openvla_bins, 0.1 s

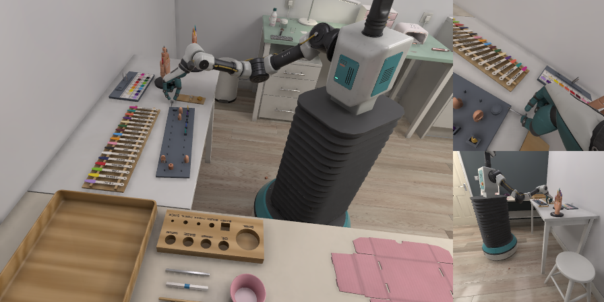R -250 -247 1301, -7 87 48, -99 -1 -12, 2, tips 15 34 124, 16 60 124, 7 44 73, -10 40 65, -21 39 59. Base. Camera 1516, 8 -74 -66

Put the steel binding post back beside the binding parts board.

128 129 126 152 128 131 11 127 124 129 127 133 130 128 128 130 128 128 130 128 128 130 128 128 128
